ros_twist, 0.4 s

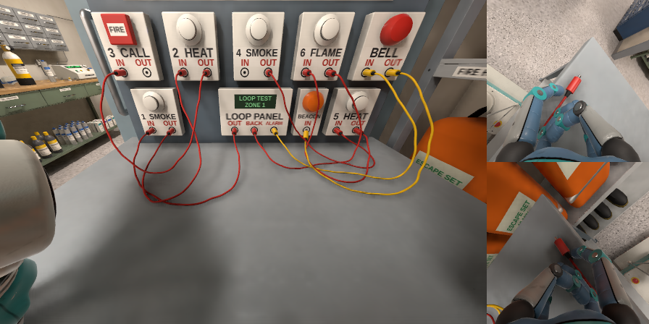R 216 -331 22, 1 -63 -77, 1 77 -63, 0, tips 0 24 79, 16 0 124, 0 -6 96, -17 0 123. L 210 274 22, -1 62 -78, -1 78 62, 0, tips 0 -24 79, 17 0 124, 0 5 96, -17 0 124. Base. Head 0 32. Camera 166 0 246, 85 0 -53, 0 -100 0

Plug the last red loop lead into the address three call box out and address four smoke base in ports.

right_twist: {linear: {x: 0.001, y: -0.016, z: -0.019}, angular: {x: 0.00, y: 0.00, z: 0.00}}
right_gripper: {position: 0.000}
right_thumb: {thumb_x: 0.000, thumb_y: 0.000, thumb_z: 0.000}
right_index: {index_x: 0.000, index_y: 0.000, index_z: 0.000}
right_middle: {middle_x: 0.000, middle_y: 0.000, middle_z: 0.000}
right_ring: {ring_x: 0.000, ring_y: 0.000, ring_z: 0.000}
left_twist: {linear: {x: -0.001, y: 0.015, z: -0.018}, angular: {x: 0.00, y: 0.00, z: 0.00}}
left_gripper: {position: 0.000}
left_thumb: {thumb_x: 0.000, thumb_y: 0.000, thumb_z: 0.000}
left_index: {index_x: 0.000, index_y: 0.000, index_z: 0.000}
left_middle: {middle_x: 0.000, middle_y: 0.000, middle_z: 0.000}
left_ring: {ring_x: 0.000, ring_y: 0.000, ring_z: 0.000}
cmd_vel: {linear: {x: 0.000, y: 0.000}, angular: {z: 0.000}}
head: {pan: 0.00, tilt: 0.00}
